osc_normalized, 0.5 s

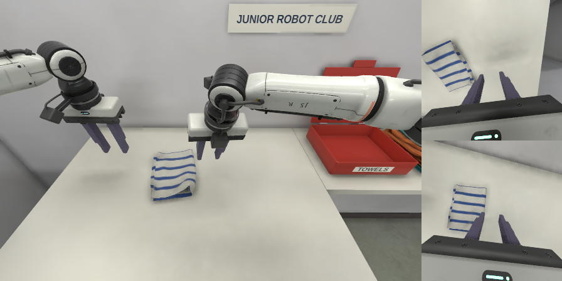R 535 7 875, 33 15 -93, 17 -98 -9, 42. L 556 282 883, 14 0 -99, 3 100 0, 46. Base. Head 0 40. Camera 155 0 1248, 76 0 -64, 0 -100 0

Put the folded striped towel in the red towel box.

[0.081, 0.266, -0.149, -0.041, 0.089, -0.003, 0.35, 0.000, 0.000, 0.000, 0.000, 0.000, 0.000, 0.29, 0.000, 0.000, 0.000, 0.000, 0.000]
